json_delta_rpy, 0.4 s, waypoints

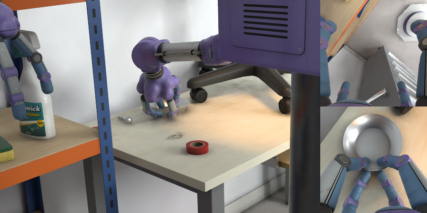R 803 -303 27, 33 -47 -82, -91 7 -40, 28, tips 0 -24 179, 24 0 179, 0 23 179, -23 0 179. L 444 406 293, 0 0 -100, 0 -100 0, 195, tips 0 110 179, 110 0 179, 0 -110 179, -110 0 179. Camera -427 732 528, 74 -61 -29, -65 -76 -6

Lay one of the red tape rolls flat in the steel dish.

{"right": {"position": {"x": -1.8, "y": 4.1, "z": 10.0}, "rotation": {"roll": 1.0, "pitch": 0.5, "yaw": 0.4}, "grip": 0.21, "thumb": {"thumb_x": 0.0, "thumb_y": -12.0, "thumb_z": 0.0}, "index": {"index_x": 12.0, "index_y": 0.4, "index_z": 0.0}, "middle": {"middle_x": 0.0, "middle_y": 12.0, "middle_z": 0.0}, "ring": {"ring_x": -12.0, "ring_y": 0.0, "ring_z": 0.0}}, "left": {"position": {"x": 0.1, "y": -0.2, "z": 0.1}}}
